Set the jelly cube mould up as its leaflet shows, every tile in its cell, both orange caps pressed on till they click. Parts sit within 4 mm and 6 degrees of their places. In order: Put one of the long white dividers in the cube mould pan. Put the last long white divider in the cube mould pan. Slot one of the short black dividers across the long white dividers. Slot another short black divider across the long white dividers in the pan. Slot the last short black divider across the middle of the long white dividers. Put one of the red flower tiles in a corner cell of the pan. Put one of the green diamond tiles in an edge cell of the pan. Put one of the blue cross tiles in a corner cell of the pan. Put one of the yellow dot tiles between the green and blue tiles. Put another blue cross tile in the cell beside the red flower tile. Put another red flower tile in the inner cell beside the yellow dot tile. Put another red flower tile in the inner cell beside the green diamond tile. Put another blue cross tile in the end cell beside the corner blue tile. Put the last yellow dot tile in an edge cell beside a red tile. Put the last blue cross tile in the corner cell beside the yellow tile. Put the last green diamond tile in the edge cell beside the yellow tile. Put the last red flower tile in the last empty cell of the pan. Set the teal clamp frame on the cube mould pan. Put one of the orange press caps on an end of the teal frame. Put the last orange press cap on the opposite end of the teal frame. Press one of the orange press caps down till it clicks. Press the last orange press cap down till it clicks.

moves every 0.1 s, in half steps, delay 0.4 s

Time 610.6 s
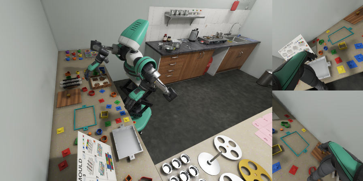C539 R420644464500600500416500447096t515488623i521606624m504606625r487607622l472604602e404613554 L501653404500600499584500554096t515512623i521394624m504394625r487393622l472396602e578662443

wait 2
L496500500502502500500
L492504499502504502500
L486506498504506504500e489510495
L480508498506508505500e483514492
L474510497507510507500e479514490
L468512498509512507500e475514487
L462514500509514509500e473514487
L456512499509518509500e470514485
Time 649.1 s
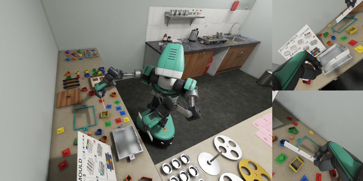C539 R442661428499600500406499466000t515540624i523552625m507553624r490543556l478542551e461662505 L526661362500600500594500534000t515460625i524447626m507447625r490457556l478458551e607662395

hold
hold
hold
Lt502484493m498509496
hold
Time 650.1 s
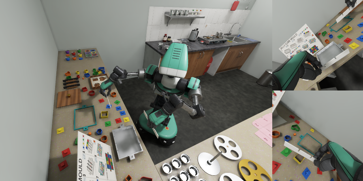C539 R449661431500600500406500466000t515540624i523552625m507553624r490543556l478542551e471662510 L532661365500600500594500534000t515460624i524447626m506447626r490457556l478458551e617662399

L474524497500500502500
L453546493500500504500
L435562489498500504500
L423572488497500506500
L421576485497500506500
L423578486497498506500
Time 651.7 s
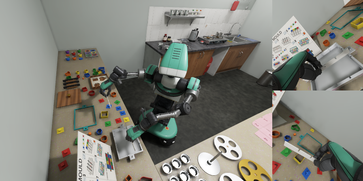C539 R449661431500600500406499466000t515540624i523552625m507553624r490543556l478542551e471662510 L501692360494600498594507534000t515460624i524447626m507447626r490457556l478458551e596668409

L506514501494502501500
L504514500496502500500
L504508500498502500500
L502502502
hold
Lt502485494m498509495
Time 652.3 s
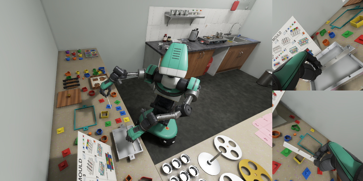C539 R449661431500600500406500466000t515540624i525552626m507554625r490543556l478542551e471662510 L501695359492600495594509533000t515460624i524447626m507447626r490457556l478458551e598671408

L500500500
L500504500
L500508500m500507496
L500508502
L500504504
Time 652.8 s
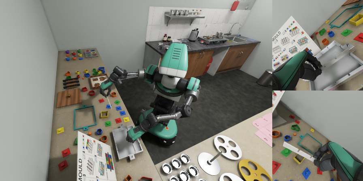C539 R449661431500600500406500466000t515540624i525552626m507554625r490543556l478542551e471662510 L502696359493600494594509532000t515460624i524447626m507447626r490457556l478458551e599672408

L500502502
L500506500504500502500
L502510498506500503500
L502510498506500503500
hold
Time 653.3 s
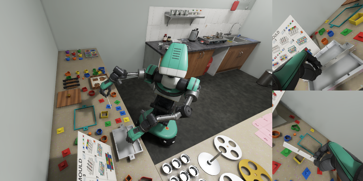C539 R449661431500600500406500466000t515540624i525552626m507554625r490543556l478542551e471662510 L502698360493600494594509532000t515460624i524447626m506447625r490457556l478458551e599673408

hold
hold
L500508500
L500520500502500500500
L500524500
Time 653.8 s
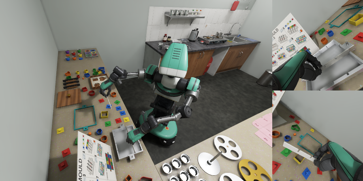C539 R449661431500600500406500466000t515540624i525552626m507554625r490543556l478542551e471662510 L502700359491600498594509533000t515460624i524447626m506447625r490457556l478458551e599675408

L500522500t501489496i498507497m499506497
Lt500496499i500502499m500502499
L502504500t500501500i500499500m500499500
Lt500501500i500498500
Lt500502500i500498500m500498500
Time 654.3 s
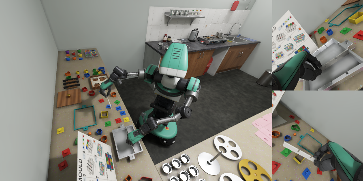C539 R449661431500600500406500466000t515540624i525552626m507554625r490543556l478542551e471662510 L502704359491600499594509533000t515460624i524447626m506447625r490457556l478458551e599676408

Lt500502500i500498500m500498500
Lt500505500i500494500m500494500r500501501l500501501
L500498500t500504500i500495500r500500503l501503503
Rt503515494m499493497 Lt500502500r500501504l501502505
Li500499500m500499500r500503504l501501503
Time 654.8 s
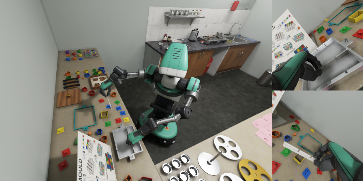C539 R449661431500600500406500466000t515540624i525552626m507554625r490543556l478542551e471662510 L502705359491600499594509533003t515463624i524445626m506445626r490457556l478458551e600677408

R502500498 L500496500r500502506l500499504
R507504487 L500482500l500501504
R517512474 L504464500500498500500r500500504
R532524449500500502500 L517448494500494498500l501501503
R544534428500500504500 L534438484500488498500e522474482
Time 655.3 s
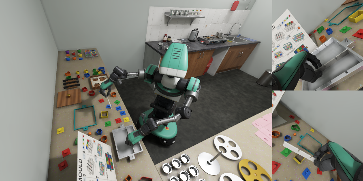C539 R449661431500600500406500466000t515540624i525552626m506554625r490543556l478542551e471662510 L502705359491600499594509533012t515466624i524440626m506440626r490459561l478460555e600677408

R552540415 L557444472502480498500r500500501e543484473
R552540411498500504500 L579456462502472496500
R552540411 L587464457502468496500
R554540413498498504500i497491496 L589462457502466496500
R554540413e541502434 L591464458503466494500
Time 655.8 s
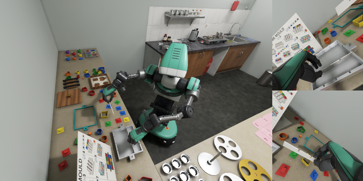C539 R456667418498600500406498466000t515540624i525552626m506554625r490543556l478542551e473663502 L507693357492600498592509539011t515466624i524440626m506440626r490460566l479461560e602673406

R552540413498500504500e545498437 L591462458503466494500
R552540413498500504500 L591462456502466496500
R552542413 L591464456502468496500
R550538413498500504500 L587462457502468496500
R547534421 L581464461503470494500
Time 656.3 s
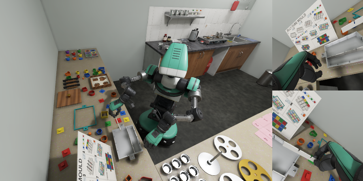C539 R471679393496600499406496466000t515540624i524552625m506554625r490543556l478542551e482665483 L531683345496600498576504565011t515466624i524440626m506440626r490460566l479461560e617672399

R537526442 L561474473502478496500
R522516464498498502500 L538484484500486498500
R508508483 L517492492
hold
hold
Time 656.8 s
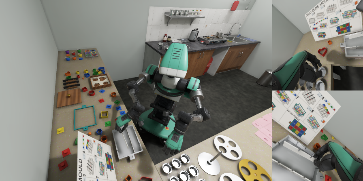C539 R484690371493600499406493466000t515540624i524552625m506554625r490543556l478542551e500665464 L555673334499600500553501585011t515466624i524440626m506440626r490460566l479461560e628668397

hold
hold
hold
hold
L498500502
hold
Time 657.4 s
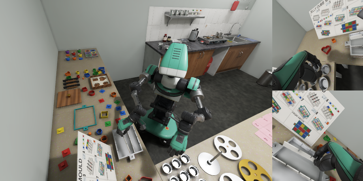C539 R486691367493600498407492465000t515540624i524552625m506554625r490543556l478542551e506665461 L558672332500600500550500587011t515466624i524440626m506440626r490460566l479461560e629666396

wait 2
R498500498498508502500
R496504496494516501500m499492496
R498512498494514501500
R498518500496508500500
R500514500496502500500
R500504500498500500500
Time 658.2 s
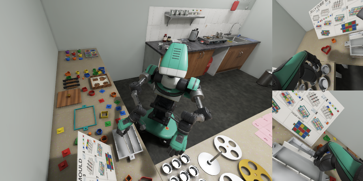C539 R485692367492600497406492467000t515540624i524552625m506554625r490543556l478542551e507664460 L558672333500600500550500587011t515466624i524440626m506440626r490460566l479461560e629666396

hold
hold
hold
R500500500500498500500
hold
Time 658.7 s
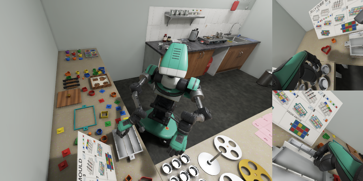C539 R485695366492599494404490474000t515540624i524552625m506554625r490543556l478542551e507666460 L558672333500600500550500587011t515466624i524440626m506440626r490460566l479461560e629666396

R500504500498498500500
R500508502
R498508504
R498504504502500500500
R502504500504500500500
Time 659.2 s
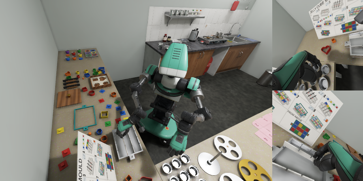C539 R485695366492599494404490473000t515540624i524552625m506554625r490543556l478542551e507666460 L558672333500600500550500587011t515466624i524440626m506440626r490460566l479461560e629666396

R502508498506500501500
R502508498506500503500
hold
hold
hold
